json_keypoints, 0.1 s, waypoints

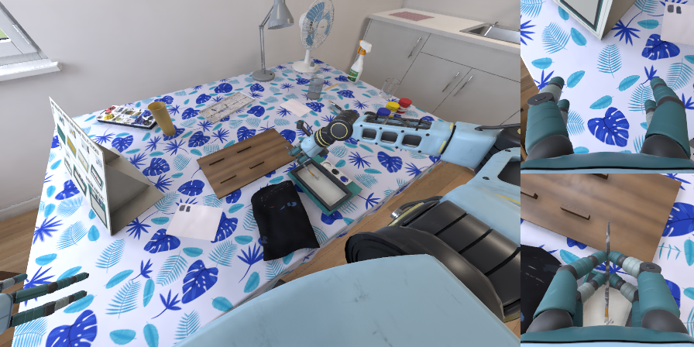R 478 -358 83, 46 26 -85, 50 -87 1, 0, tips 19 -7 130, 19 9 130, -19 9 130, -19 -8 131. L 351 361 122, 46 -21 -86, -42 -91 0, 112, tips 19 66 131, 19 -66 131, -19 -66 131, -19 66 131. Base. Head -26 52. Camera 119 -33 566, 55 -27 -79, -44 -90 0
{"right": {"points": [422.2, -388.6, 185.0, 472.8, -348.8, 83.3, 482.8, -366.2, 83.4], "thumb": [18.6, -6.8, 130.4], "index": [18.6, 8.7, 130.3], "middle": [-18.6, 8.5, 130.4], "ring": [-18.6, -8.5, 130.5]}, "left": {"points": [296.2, 385.9, 225.6, 323.0, 300.9, 121.7, 378.7, 420.2, 121.9], "thumb": [18.6, 66.1, 131.0], "index": [18.6, -66.1, 131.0], "middle": [-18.6, -66.1, 131.0], "ring": [-18.6, 66.1, 131.0]}, "base": [0.0, 0.0, 0.000], "head": [-0.454, 0.909]}

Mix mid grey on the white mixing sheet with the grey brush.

{"right": {"points": [424.5, -398.1, 185.6, 474.0, -358.1, 83.4, 484.1, -375.4, 83.4], "thumb": [18.6, 2.4, 126.4], "index": [18.6, -8.3, 121.5], "middle": [-18.6, -9.7, 121.3], "ring": [-18.6, 11.0, 119.8]}, "left": {"points": [296.1, 386.7, 224.9, 323.0, 300.9, 121.7, 378.8, 420.2, 121.1]}, "base": [0.0, 0.0, -0.001], "head": [-0.457, 0.908]}
